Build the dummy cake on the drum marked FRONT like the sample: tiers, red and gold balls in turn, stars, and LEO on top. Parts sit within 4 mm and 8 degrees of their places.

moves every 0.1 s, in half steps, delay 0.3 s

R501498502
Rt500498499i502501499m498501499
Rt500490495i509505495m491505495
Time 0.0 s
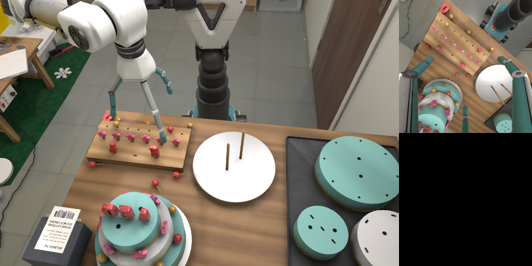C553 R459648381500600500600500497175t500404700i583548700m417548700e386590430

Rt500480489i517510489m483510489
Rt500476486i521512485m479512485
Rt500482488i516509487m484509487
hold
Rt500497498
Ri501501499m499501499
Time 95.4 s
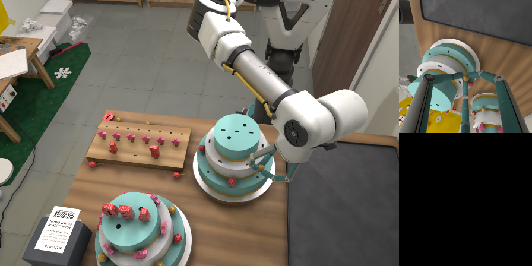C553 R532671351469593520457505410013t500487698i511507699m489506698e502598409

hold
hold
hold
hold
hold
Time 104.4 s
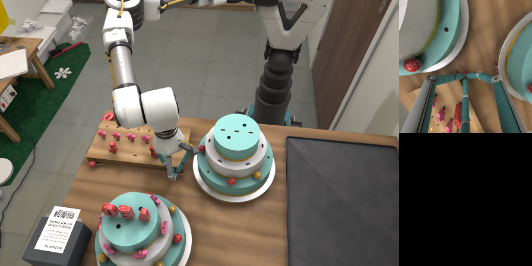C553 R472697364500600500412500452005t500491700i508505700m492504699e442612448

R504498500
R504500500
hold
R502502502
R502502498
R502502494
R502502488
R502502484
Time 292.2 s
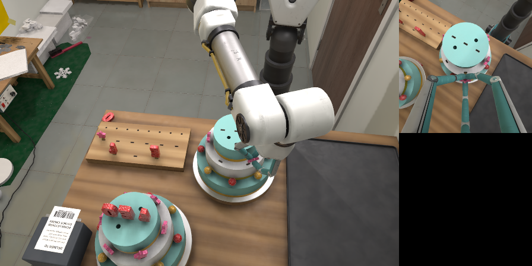C553 R525659351486593533598518491002t500494698i504502699m489506698e503584411

R502504504
R502504506
hold
R502502506
R502502504
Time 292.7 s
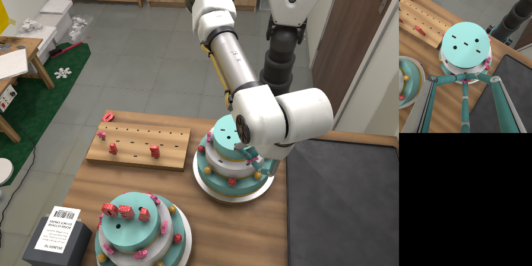C553 R525660352486594533598518492002t500494698i504502699m489506698e502584412

R500504506
R500504508
R498506510
R498506512
R502498502
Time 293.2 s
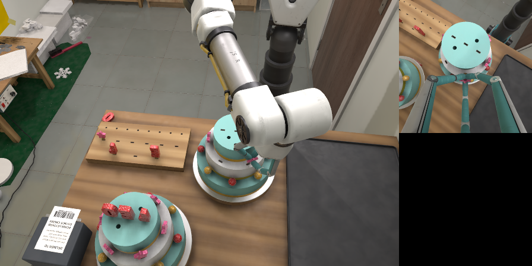C553 R525661352486594532598517492002t500494698i504502698m489506698e502584412

Rm510495497
hold
hold
hold
hold
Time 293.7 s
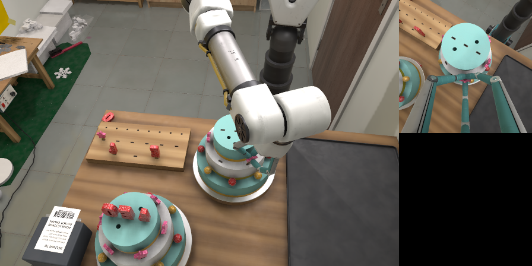C553 R525661353486594532598517492002t500494698i504502698m489505698e501584412

R502492498
R504488494
R506484488502504500500
R508484486502508500500
R506488488
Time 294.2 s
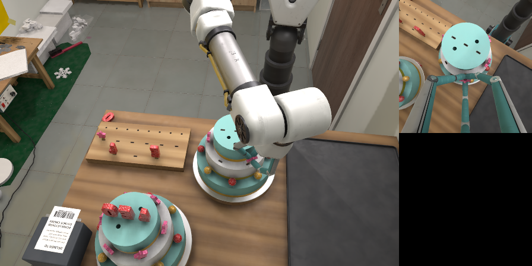C553 R525661353486593533598517492002t500494698i504502698m489505698e501584412

hold
hold
R502496504498500502500
hold
hold
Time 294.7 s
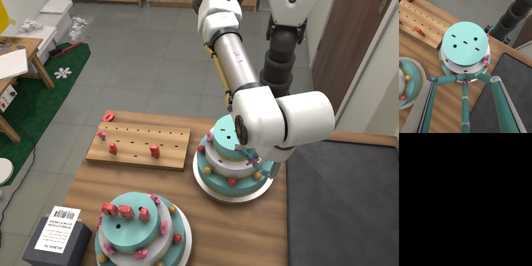C553 R526659350487593534598517489002t500494698i504502698m489505698e507586411

hold
R502498502
hold
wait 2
R502500506
R502502508500498500500
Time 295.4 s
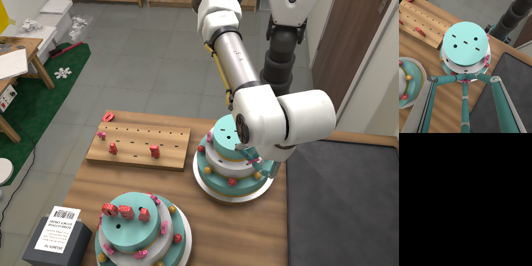C553 R526658350487593533598518489002t500494698i504502698m489505698e506585411

R502504512500494500500
R502504514500492500500
R502504512500492500500
R502504508500492500500
R502506506
R502506504
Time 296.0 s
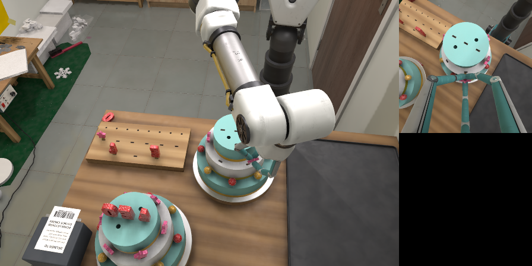C553 R525659351486593533598518491002t500494698i504502698m489505698e504585411

R502506504
R502504504
R502502506
R502502506
R502502506
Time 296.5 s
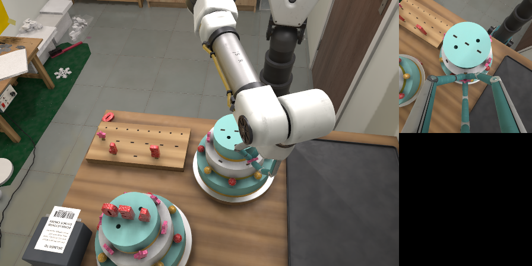C553 R525661352485593533598518495002t500494698i504502698m489505698e503585411

R502502504
R502502506
R500502508
R500502510
R500502510
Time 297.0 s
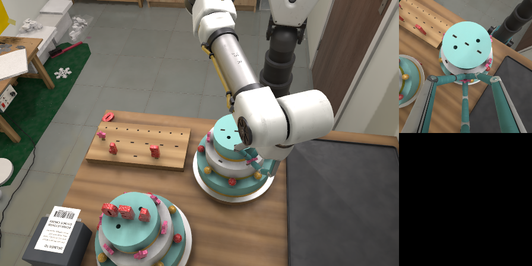C553 R525662352485593533598518495002t500494698i504502698m489505698e502585411

R500504510
R498504510
R498506510
R500508508
R500508508
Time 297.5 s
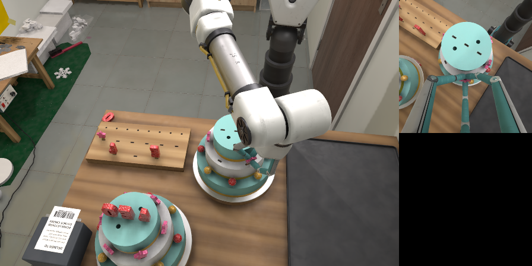C553 R525663353485593533598518495002t500494698i504502698m489505698e500585412

R502510506
R502510506
R502512504
hold
R502504502500500498500
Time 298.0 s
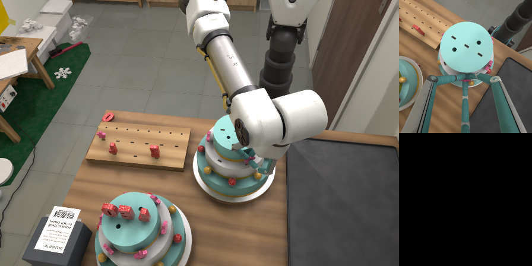C553 R524664355485593533598518495002t500494698i504502699m489505698e498585412

hold
hold
hold
hold
Rt500505498i492496496m508496497
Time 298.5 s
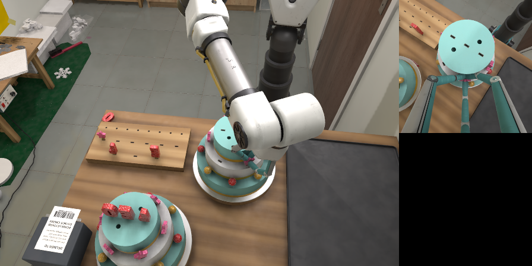C553 R524666355486593533598517495002t500494698i504502699m489505698e498586412

R504500500t500496500i502501499m501501500
R504498498t500485501i513508501m493505501
R504498498t500482501i516510501m490507502
R504498498t500485501i516510501m490507501
R504498498t500494501i508504501m495503501
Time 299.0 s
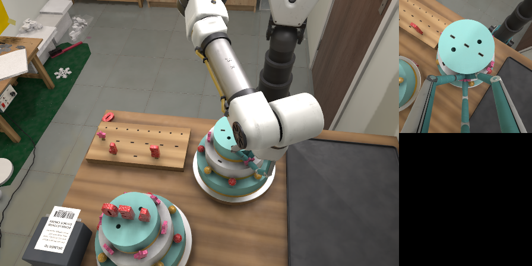C553 R524666355486593533598517494005t500492698i506502698m489505698e498586412

R504498498t500499500i503501500
R504498498t500501500
R504496498i499500500
R504496498i499500500
R504494498
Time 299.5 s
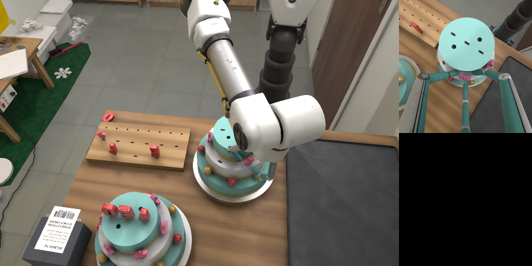C553 R524666354486593533598517495037t500475700i522513700m479512700e499587412

R504492498
R504486498
R506480498
R508464490
R506448484
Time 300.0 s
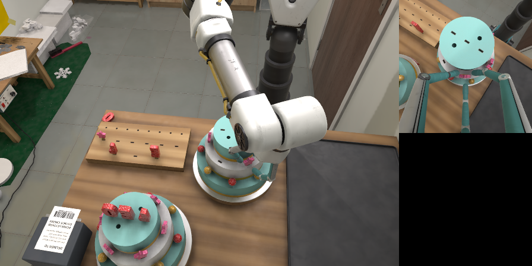C553 R525666353486593533598517495036t500476700i521512699m479512700e501587412

R486436488498502502500
R458434504496504502500
R414440529492510502500
R378450551488514500500
R353462569486518500500
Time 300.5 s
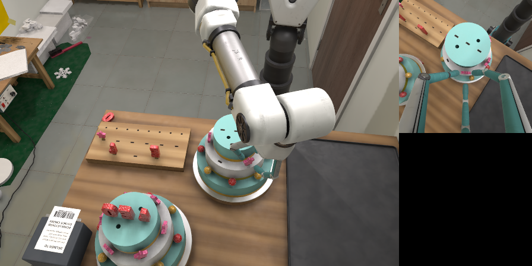C553 R524657350486593532598517494036t500476700i521512699m479512700e504584411

R343472577486520500500
R343480579486522500500
R343486579486522500500e359480611
R343492579486522498500e371488617
R343498577484522498500
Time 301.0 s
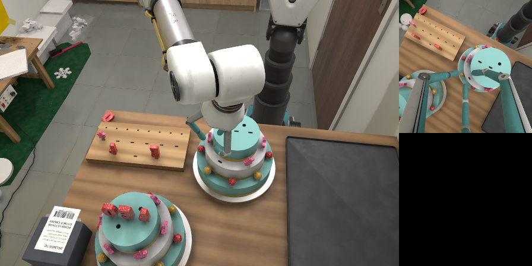C553 R501650359488596526597517484036t500476700i521512699m479512700e476574423

R343508577486522498500
R343518575486522498500
R345530571486522498500
R347542571486522498500
R349556569486524498500
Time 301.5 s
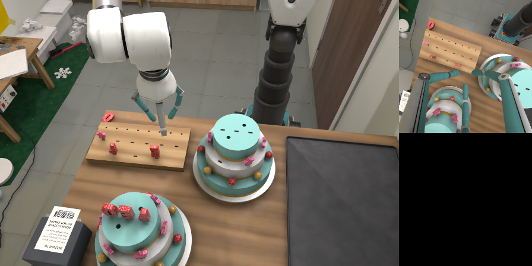C553 R465649375493598516593512465036t500476700i521512699m479512700e449571448

R351566567486524498500e449542598
R357578565486522496500
R363584561486522496500
R377594557488518498500
R398598549490516498500
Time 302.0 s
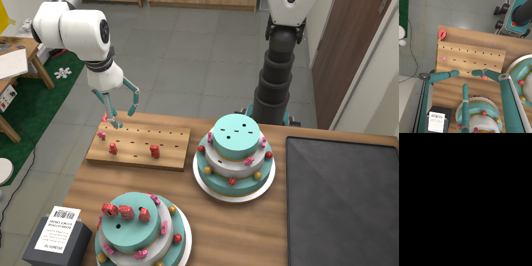C553 R433660389497600507586506450036t500476700i521512699m479512700e434579471

R428592533
R458580522496506500500
R482552510
hold
hold
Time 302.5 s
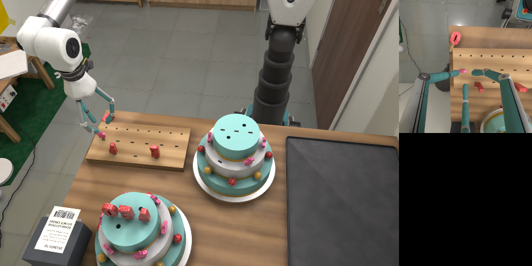C553 R411680398501600500580499440036t500476700i521512699m479512700e429589484

hold
hold
hold
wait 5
R504496500
hold
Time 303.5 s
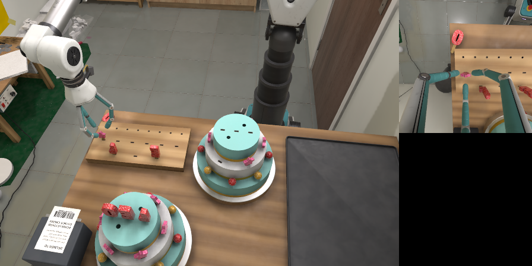C553 R409685399500600499580499439036t500476700i521512699m479512700e429591485

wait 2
R504506504498502500500t500503500i498498500m503498500
R504516504494502502500t500505500i496497500m504497500
R504526504494502502500t500502499i498499499m503499499
R504528504t500506499i492496498m508496498
R504524502498502500500t500501500i499499500m502499500
R504516502t500505499i494497499m506496499
R502508502t500498501i502501501m497501501
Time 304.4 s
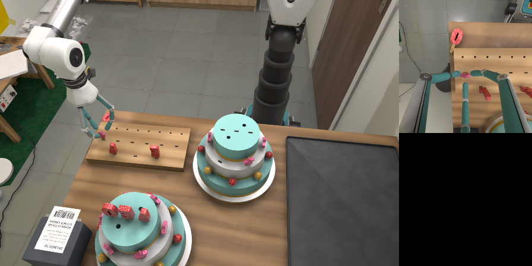C553 R410687398500600497579499439028t500480699i518510699m482510700e428592486

hold
hold
hold
hold
Rt500506500i497498500m504498500
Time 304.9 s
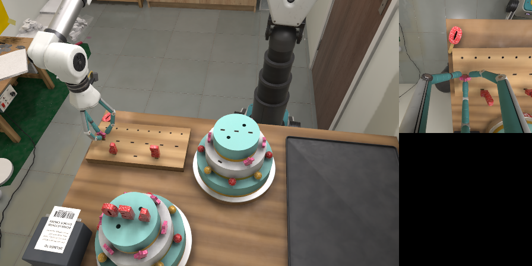C553 R410691398500600497579498438023t500481699i515509699m485508699e428593486

hold
Rt500506500i496498500m504498500
Rt500506500i496498500m504498500
Rt500506500m504498500
Rt500506500i496498500m504498500
Rt500500499m499500500
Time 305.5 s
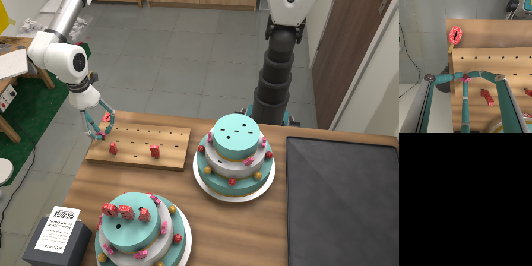C553 R410691398500600496579498438016t500486700i513508699m487507699e428593486

Ri496498500m499500499
Ri496498500
Ri496498500
Rt500499500i496497500
Rt500501500i498499499m502499499
